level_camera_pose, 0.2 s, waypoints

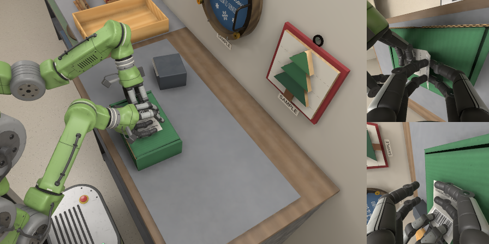R -69 788 595, 73 57 38, -51 82 -26, 29, tips 19 -24 146, 18 21 146, -18 21 146, -18 -24 146. L -122 797 655, 25 86 -43, -41 50 76, 0, tips 18 6 146, 18 -6 147, -18 -7 146, -18 5 146. Base. Camera 904, 2 80 60, 100 -3 0
R483697399573557538449582474029t500500500i500500500m500500500r500500500 L469699414525586457459550576000t500500500i500500500m500500500r500500500 B500500500

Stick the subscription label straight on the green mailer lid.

R483699399573557538449582474035t500500501i500507501m500507501r500499501 L470698413525587457459550576000t500501500i500499500m500499500r500501500
